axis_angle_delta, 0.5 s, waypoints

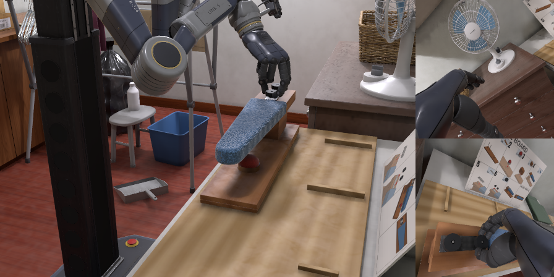R 461 -21 146, 0 0 -100, 88 -47 1, 22, tips 15 28 125, 24 65 126, 6 66 125, -10 42 56, -22 42 51. L 323 357 243, 34 0 -94, -94 0 -34, 96, tips 15 12 123, 21 -106 124, 4 -106 125, -13 -107 122, -28 -104 102. Base. Camera 705 -1077 477, -33 86 -39, 93 36 -1

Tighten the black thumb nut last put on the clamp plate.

right position: 0.0 0.0 0.0; rotation: 0.00 0.00 1.00 29.8; gripper: 2.7; thumb: 0.0 -0.3 0.0; index: 0.0 0.3 0.0; middle: 0.0 0.3 0.0; ring: -0.1 0.0 0.1; little: 0.0 0.0 0.0
left position: 0.0 0.0 0.0; rotation: 0.10 0.92 0.39 0.2
base: 0.0 0.0 0.0
